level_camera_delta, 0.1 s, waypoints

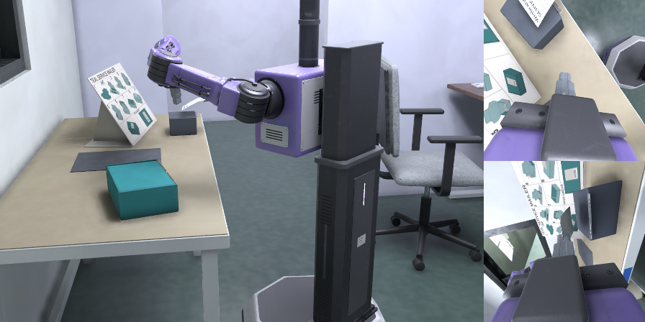R -154 443 2206, -98 18 -5, 18 98 1, 0. L -252 416 2039, 8 96 28, 73 13 -67, 0. Base. Camera 585, 0 31 95, 100 2 0

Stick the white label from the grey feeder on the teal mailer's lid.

R500492465500517499499 L500500499500500501500 B500500500
